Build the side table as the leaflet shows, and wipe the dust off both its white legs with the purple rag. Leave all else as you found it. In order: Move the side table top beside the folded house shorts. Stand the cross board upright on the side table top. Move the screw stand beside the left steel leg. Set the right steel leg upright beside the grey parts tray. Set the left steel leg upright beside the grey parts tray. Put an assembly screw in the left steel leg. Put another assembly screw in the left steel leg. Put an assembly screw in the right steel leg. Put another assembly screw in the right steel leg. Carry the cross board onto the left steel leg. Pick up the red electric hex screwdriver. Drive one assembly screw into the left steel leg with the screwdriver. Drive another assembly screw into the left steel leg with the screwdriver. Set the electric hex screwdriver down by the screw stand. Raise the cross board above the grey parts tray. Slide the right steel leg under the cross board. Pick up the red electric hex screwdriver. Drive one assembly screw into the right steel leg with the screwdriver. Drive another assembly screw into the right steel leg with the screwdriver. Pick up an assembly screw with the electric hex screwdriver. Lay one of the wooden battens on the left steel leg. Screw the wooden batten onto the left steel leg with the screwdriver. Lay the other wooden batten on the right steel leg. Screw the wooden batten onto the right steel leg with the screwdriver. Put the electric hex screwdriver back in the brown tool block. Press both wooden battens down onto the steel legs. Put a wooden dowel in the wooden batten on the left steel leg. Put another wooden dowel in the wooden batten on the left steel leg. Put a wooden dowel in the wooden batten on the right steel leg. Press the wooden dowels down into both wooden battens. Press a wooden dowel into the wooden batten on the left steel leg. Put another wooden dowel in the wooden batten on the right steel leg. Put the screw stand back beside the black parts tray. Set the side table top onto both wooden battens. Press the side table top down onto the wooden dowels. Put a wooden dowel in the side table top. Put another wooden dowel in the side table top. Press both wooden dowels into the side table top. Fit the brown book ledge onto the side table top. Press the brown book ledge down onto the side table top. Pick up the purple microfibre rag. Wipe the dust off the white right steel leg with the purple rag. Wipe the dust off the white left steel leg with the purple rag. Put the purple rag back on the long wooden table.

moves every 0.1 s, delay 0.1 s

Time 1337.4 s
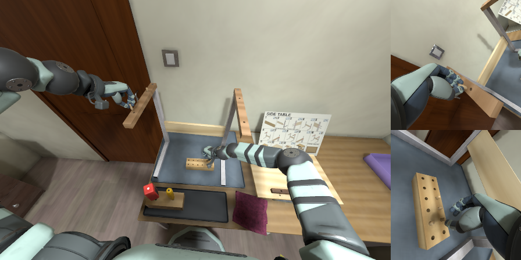C548 R520684356500600500445500584018t513524604i520555605m506554605r492534556e578593299 L440576348503598517459517410000t512466603i519453605m505458602r492464547e387544266 E506548

L501501499
hold
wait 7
L502499498
hold
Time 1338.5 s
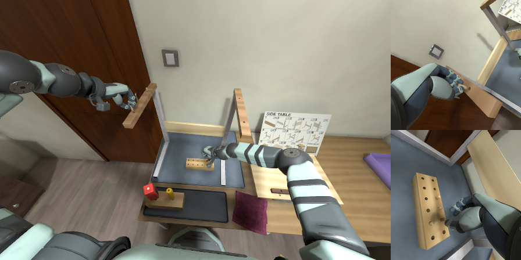C548 R520683356500600500445500584018t513524604i520555605m506554605r492534556e578593299 L440576348503598517459517410000t512466603i519453605m505458602r492464547e387544266 E506548

L502498498
hold
hold
L502502497
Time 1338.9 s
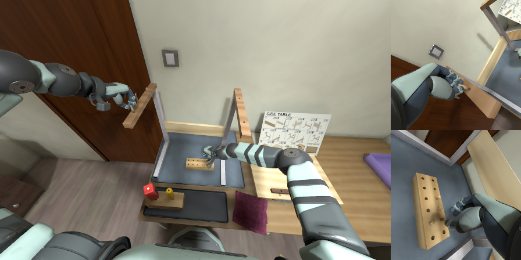C548 R520683356500600500445500584018t513524604i520555605m506554605r492534556e577593299 L441576348503598517459517410000t512466603i519453605m505458602r492464547e387544266 E506548

L502504496
L502503497
L501502498
L501502498
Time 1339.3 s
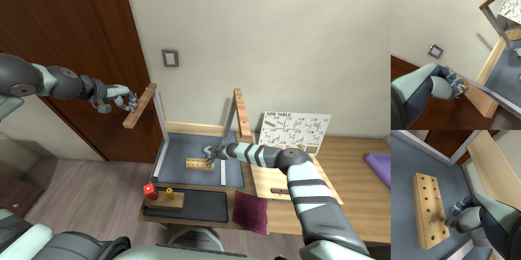C548 R520683356500600500445500584018t513524604i520555605m506554605r492534556e578593299 L441578348503598517459517410000t512466603i519453605m505458602r492464547e387545266 E506548

L501502499
hold
L501500500t503494498
L501500500
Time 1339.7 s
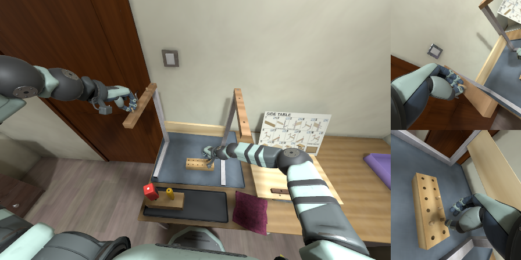C548 R520683356500600500445500584018t513524604i520555605m506554605r492534556e577593299 L441579348503598517459517410000t512466603i519453605m505458602r492464547e387545266 E506548

hold
L501500499
L501501498
L501501498
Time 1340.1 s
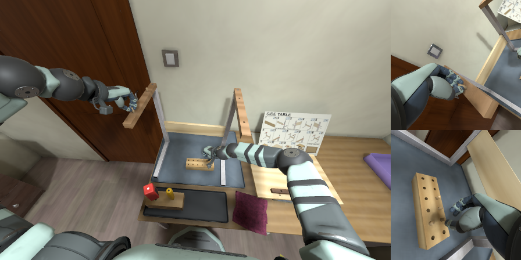C548 R520683356500600500445500584018t513524604i520555605m506554605r492534556e577593299 L441579348503598517459517410000t513466603i520453605m505458602r492464547e387545266 E506548

L501501499t500497499i500505499m500498501
L500502499
L500502499t500496499
Lt501495499m500501500
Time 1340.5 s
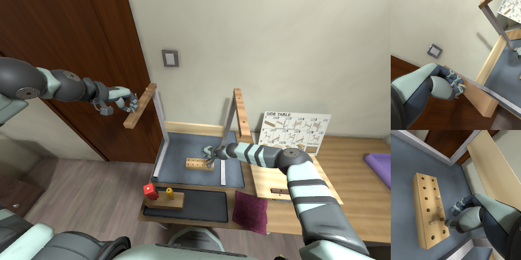C548 R520683357500600500445500584018t513524604i520555605m506554605r492534556e577593299 L441580348503598517459517410000t512467603i521453605m505457603r492464547e387545266 E506548

Lt501494498i498506498m500501500
hold
Lt502495499
Lt501496499i499505498
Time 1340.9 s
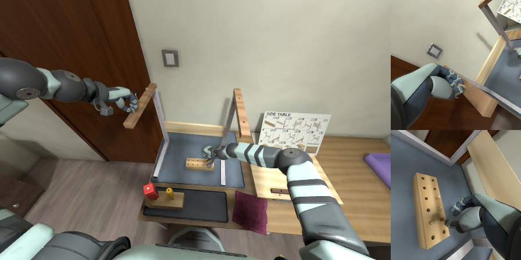C548 R520683357500600500445500584018t513524604i520555605m506554605r492534556e577593300 L441580348503598517459517410000t512466603i520453606m505458603r492464547e386546267 E506548

Lt501497499i499504498m500499500
Lt501498500i499503499m500498501r500500501
Lt501499500r500501502
Lt502496499i499505499m500500501
